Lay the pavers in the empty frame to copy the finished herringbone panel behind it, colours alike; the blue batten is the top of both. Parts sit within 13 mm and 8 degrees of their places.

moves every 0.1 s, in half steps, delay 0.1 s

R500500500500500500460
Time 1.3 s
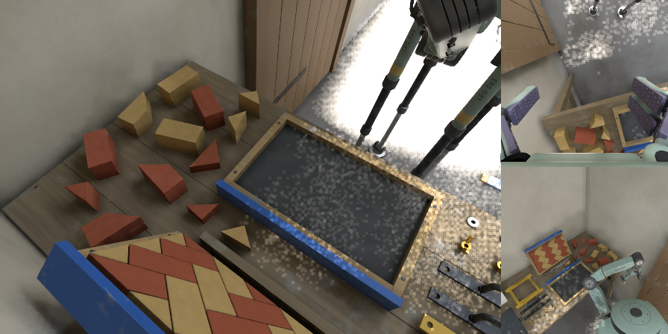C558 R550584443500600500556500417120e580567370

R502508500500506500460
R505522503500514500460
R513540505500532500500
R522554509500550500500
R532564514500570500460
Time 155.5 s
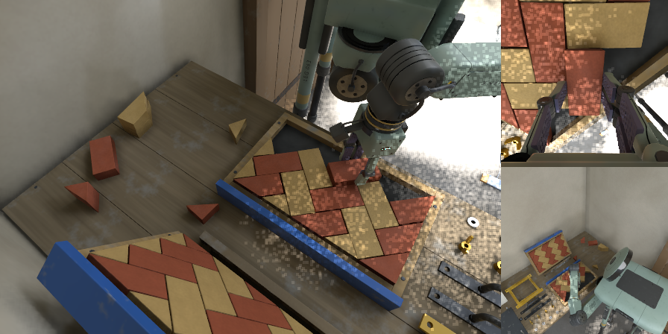C558 R553633335500600500487500599050e638591359

R500510500
R500508500
hold
R500500500
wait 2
R500500500500500500514
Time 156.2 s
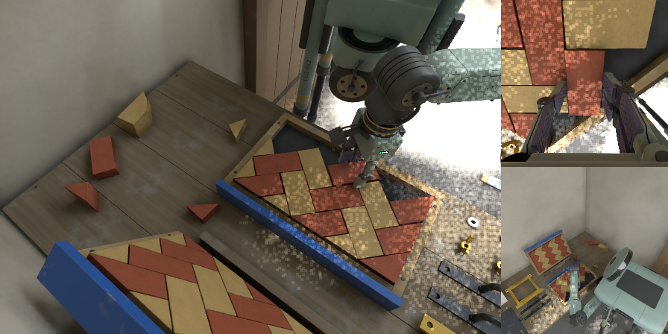C558 R553636335500600500487500599050e639592359

hold
hold
hold
hold
hold
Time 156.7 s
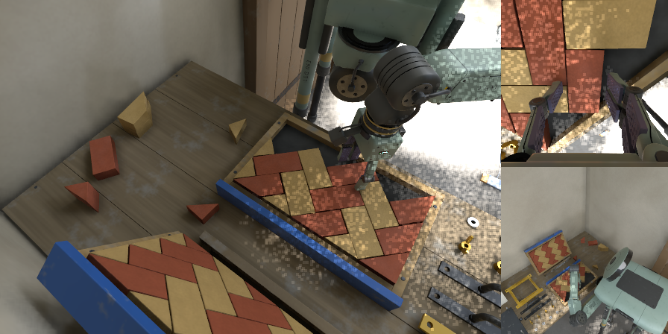C558 R553636335500600500487500599064e639592359

R500498500
R500488500
R498476501
R487464506500498500500
R472458511500494500500
R449468518500490500500e462456470
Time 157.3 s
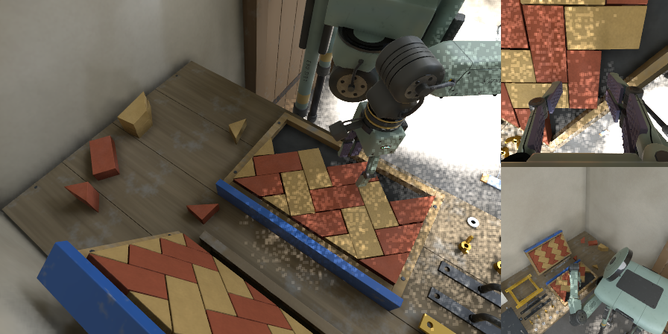C558 R551630336500600500485500599064e636587357

R426482525500484500500e445468435
R402494534500480500500e421474405
R389500540502476499500e397482389
R382500545502474499500e376492383
R379500543501474502500e359504388
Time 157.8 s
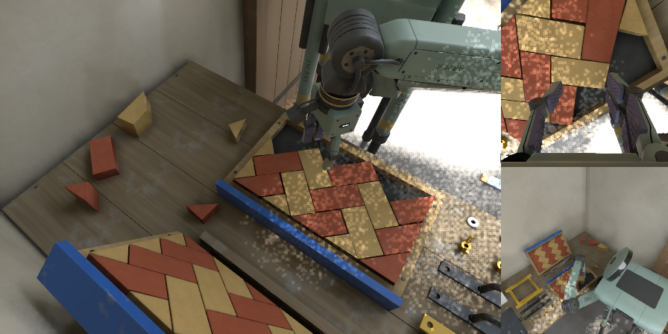C558 R527626344501600500468500595064e612580333

R381500543501476502500e352510405
R381500543501476502500e346508426
R381502541501474502500e340516442
R377502542501474502500e343508465
R377502544501474502500e349502486
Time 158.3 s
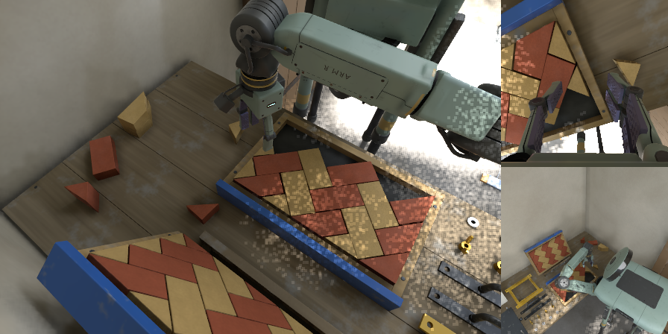C558 R498626354501600500449500586064e578581316

R379500543499474502500e355508498
R377500542499474502500e359508512
R381502541501476502500e374502524
R379500541501476502500e373512530
R379502541501474502500e381510541
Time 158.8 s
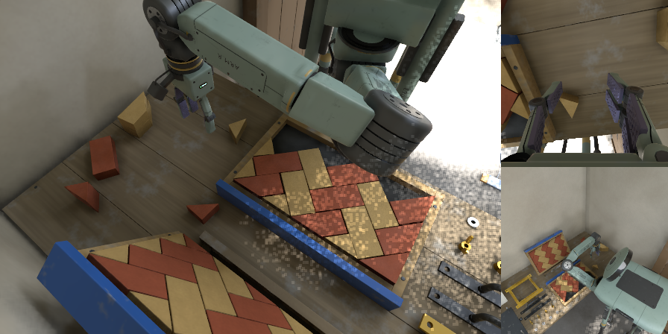C558 R462626367501600500429500570064e532583319

R380504539501474502500e393500554
R383502540499476502500e402496562
R397500534499478502500
R416502526499482502500
R442502516499488502500
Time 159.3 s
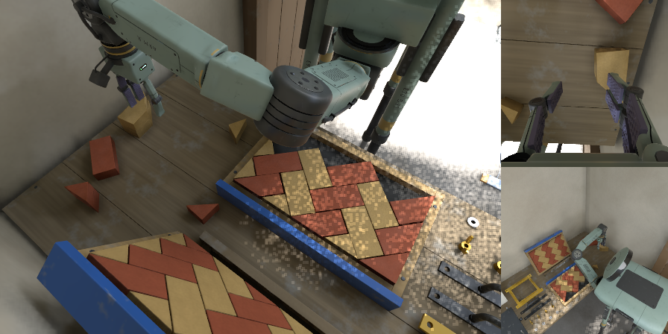C558 R433626378501600500415501553064e507582335

R467502508499494502500
R485502500
R495502497501498502500
hold
hold
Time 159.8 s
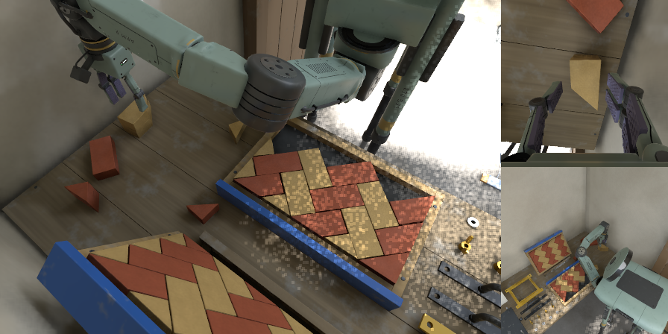C558 R426626380500600500413500549064e504583337

R501510502
R499520502
R499528502
R501530502
R501524502
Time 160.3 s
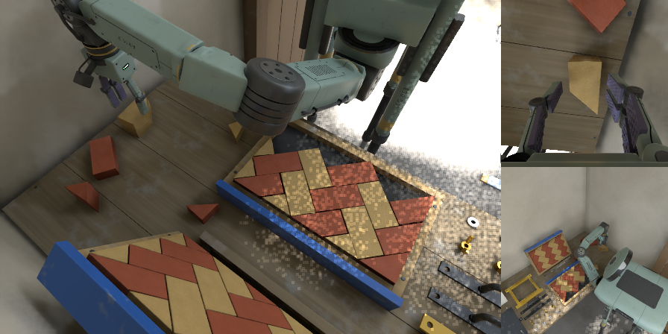C558 R426631381500600500413500549064e504585336

R500516500
R500510500
hold
hold
hold
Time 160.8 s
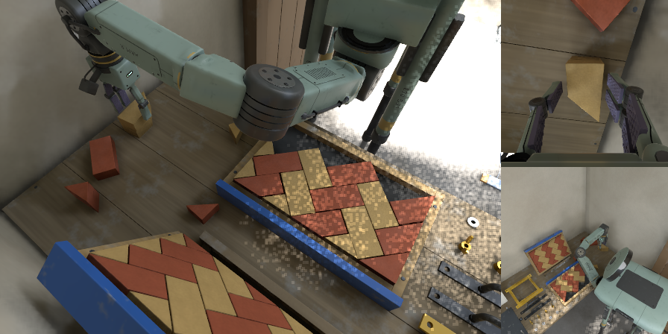C558 R426634381500600500413500549064e504586336

R500498500500500500477
hold
R500500500
hold
hold
hold
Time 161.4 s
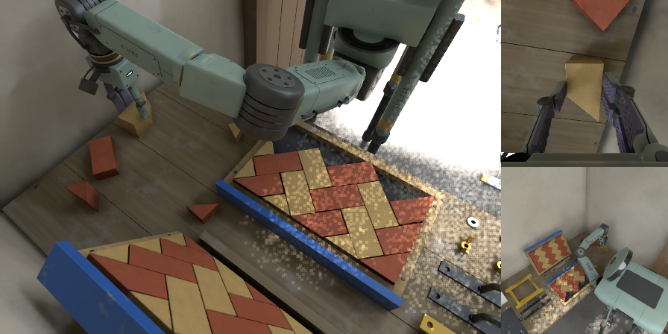C558 R426634381500600500413500549050e504586336

R500494500
R500484500
R502468499
R504452499
R517448495500498500500
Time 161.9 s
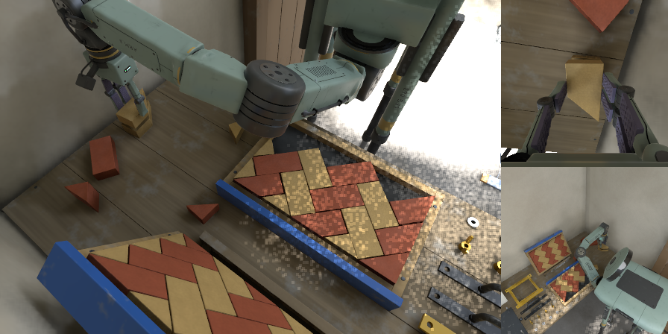C558 R427628380500600500413500549050e505583337

R536464489500496500500
R562482477500492500500e549492462
R586492467502490499500e563516439
R607496461501488498500e579520432
R615498458499486498500e596508439
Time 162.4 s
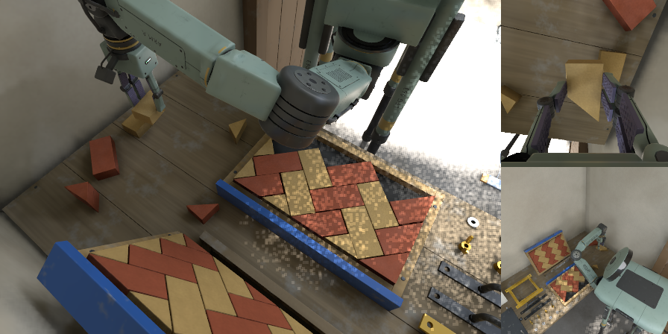C558 R445623374499600500409499542050e519583325

R621498457499484498500e609502446
R621498457501484498500e614504455
R624500456501484498500e622510461
R623500456501484498500e620514469
R621498457499484498500e631506483
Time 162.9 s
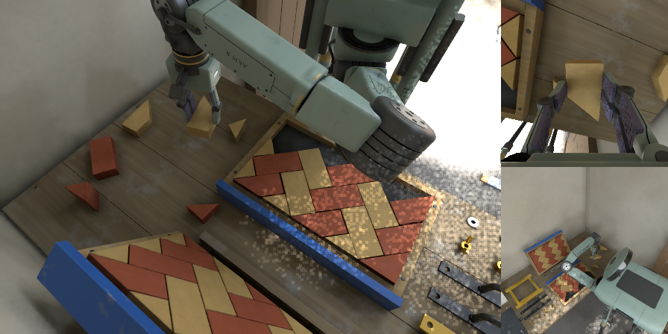C558 R474623363499600500405499530050e545584315

R624498456499484498500e640508493
R621500457501486498500
R622500454501484498500
R621500457501484498500e645520531
R623498456499484498500e658504558
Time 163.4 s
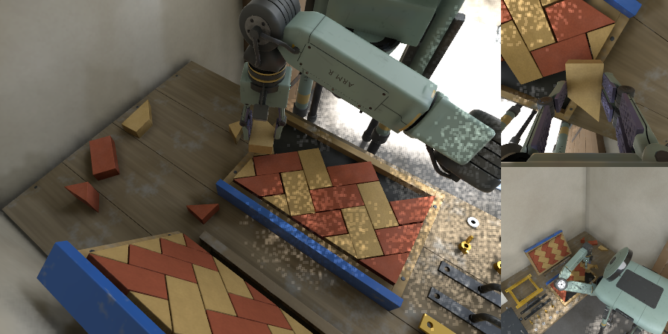C558 R507623352499600500401499516050e581589313

R624498456499484498500e664498584
R621498457501486498500e654494606
R621498457501486498500e645494625
R624498456499484498500e628498637
R623500456499484498500e604500640
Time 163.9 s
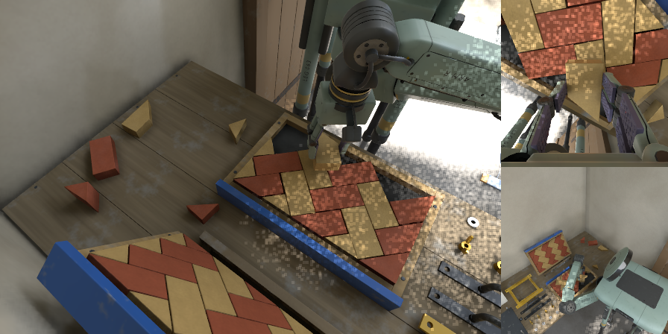C558 R543623339499600500400499500050e629590344

R621502457499484498500e583496646
R611508460500486500500e559492637
R598518464498488501500e540502609
R573520473499492498500e524506572
R549516481499494498500e512494553
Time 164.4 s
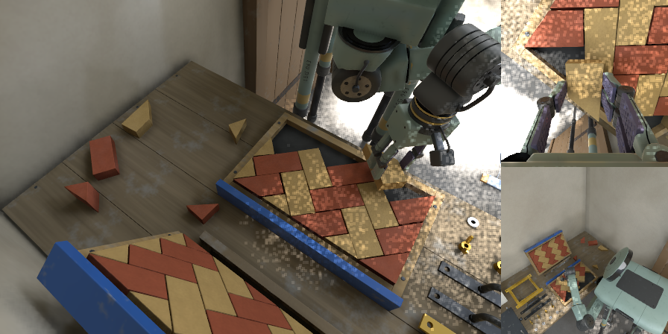C558 R570626330499600500401499488050e644591375

R526508488e503484537
Re501490516
R502500499
hold
hold
R500502500
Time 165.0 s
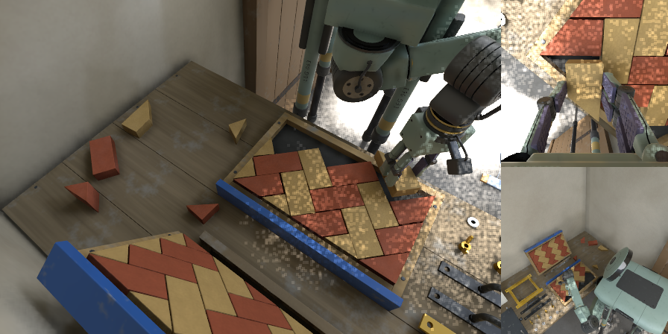C558 R574628328500600500401500487050e644589380

R500506500
R500508500
R500510500
R500510500
R500510500
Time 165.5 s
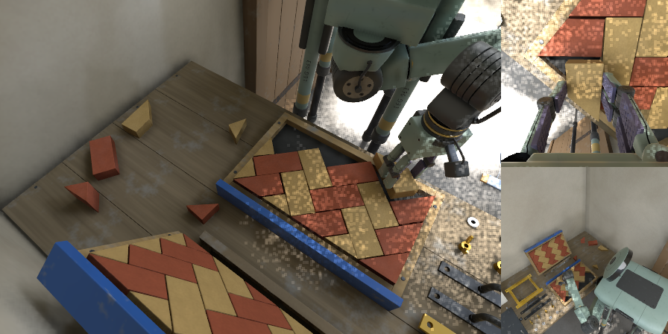C558 R574630328500600500401500487050e645590380

R499510498
R499508498
R497504497
R497504497
R499508496
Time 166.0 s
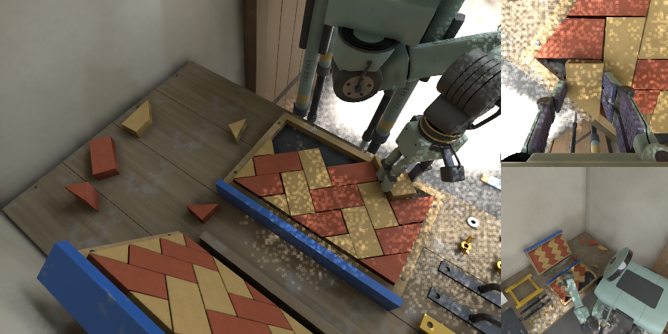C558 R573632327500600500401500487050e645591379

R500510500
R500510500
R500510500
R500508500
hold
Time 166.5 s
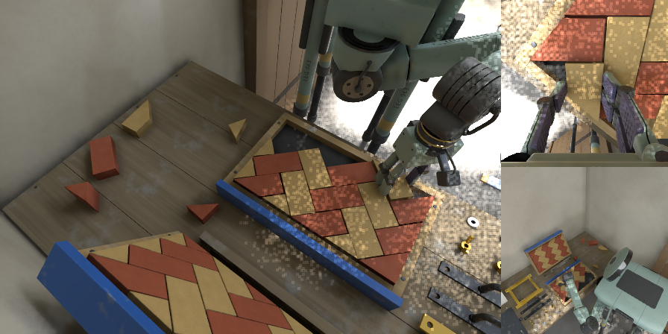C558 R573635327500600500401500487050e645592379

R500500500
hold
hold
R500500500500500500510
R500500500500500500508
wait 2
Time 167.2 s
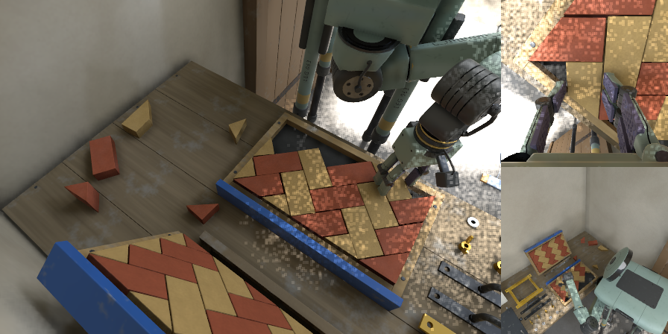C558 R573636327500600500401500487058e645593379

R500496500
R500486500
R498474501
R496462501
R487458500500506500500
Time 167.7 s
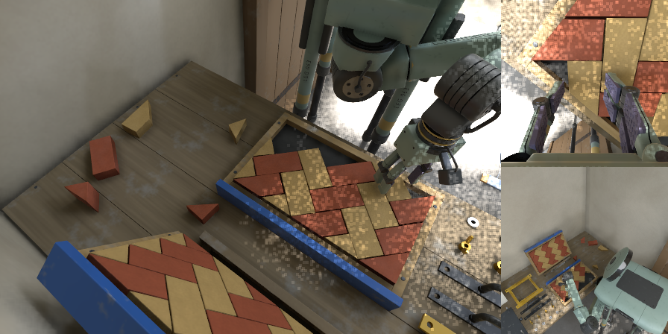C558 R573633327500600500401500487058e645591379

R465470496500516500500
R439486492500528500500
R413496489500542500500
R393500487500550500500
R383500486500556500500e431504364
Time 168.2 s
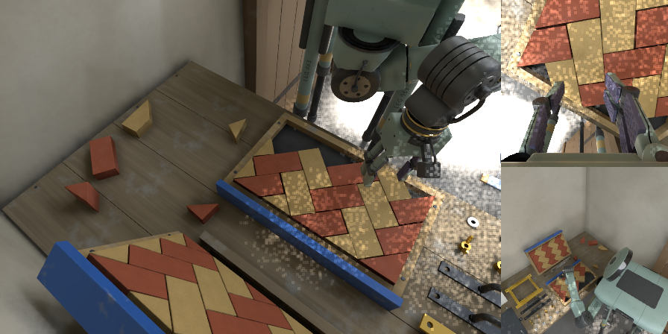C558 R558626325500600500401500512058e635584360

R378500485501558502500e417516360
R376502484501560502500e404502379
R372500485498560501500e393490397
R370500485499560502500
R371500483499560502500
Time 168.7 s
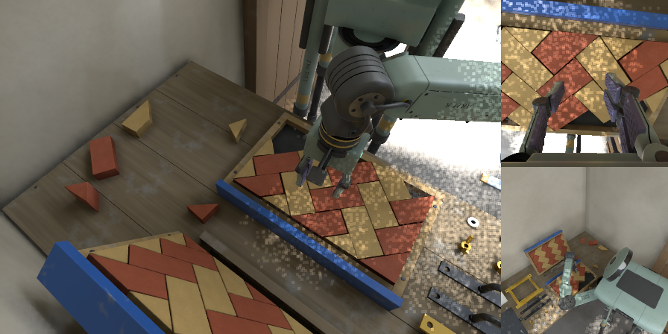C558 R527626322501600500419501558058e615584333

R369500482499562502500
R369500484499562502500
R371502483499562502500
R376504484499558502500
R393510485499550502500
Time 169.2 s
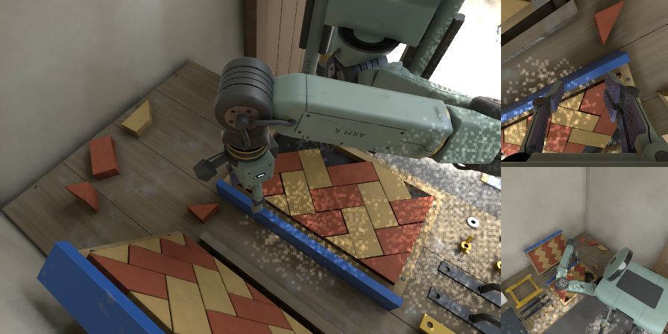C558 R489626317501600501469500595058e573586313

R419512487499540502500
R445512490499528502500
R467510494499516502500
R486506496
hold
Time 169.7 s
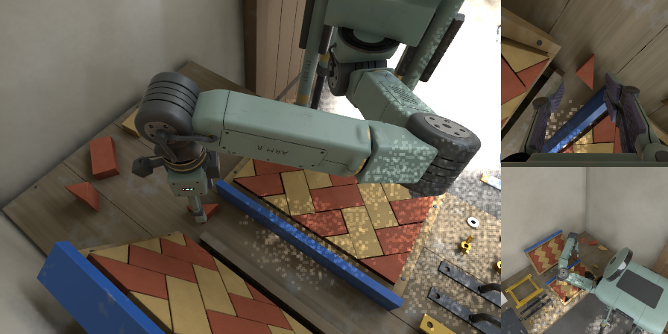C558 R472629315500600501496499600058e560588311

hold
R501498498500500500500
hold
R500500500
R500504500500500500488
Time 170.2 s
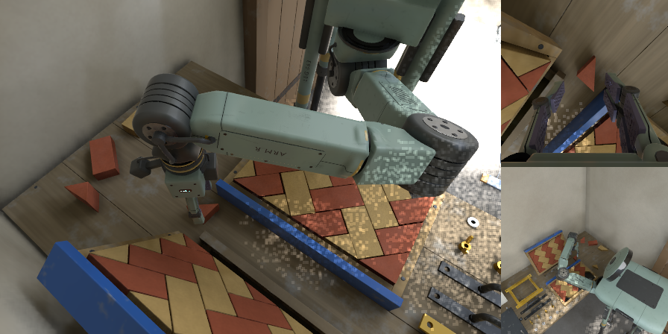C558 R472629315500600500496500600058e560588311

R498512501
R499522502
R499534502
R498540501
R498538501
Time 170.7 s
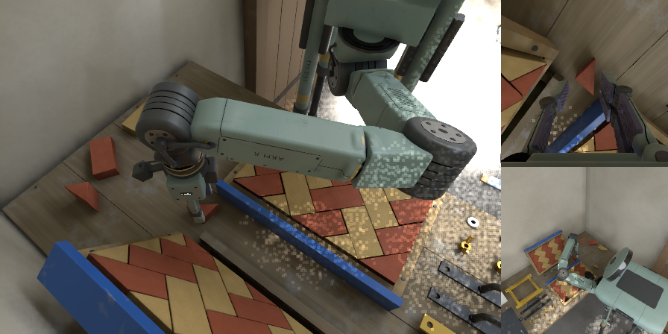C558 R472635315500600500496500600046e560591310

R500530500
R500520500
R500512500
hold
hold
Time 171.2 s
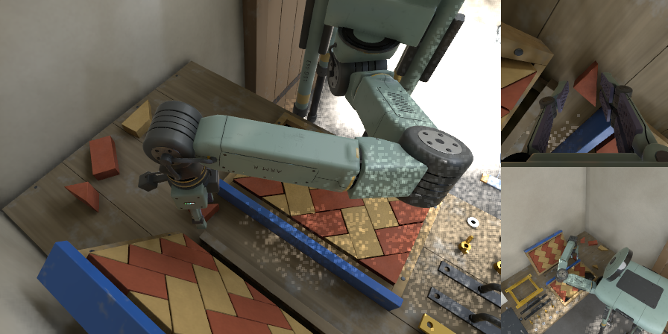C558 R471641315500600500496500600046e561593309

R500500500500500500480
hold
hold
hold
hold
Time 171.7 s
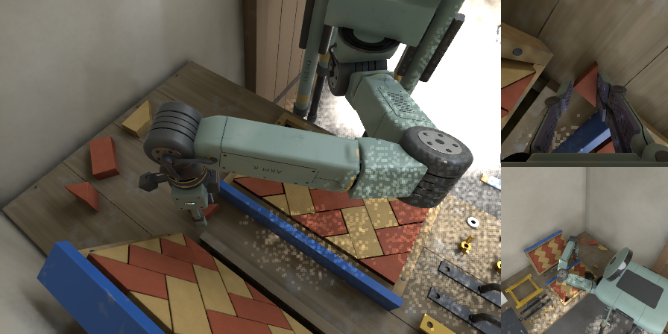C558 R471641315500600500496500600035e561594309

hold
hold
R500490500
R500478500
R502458499
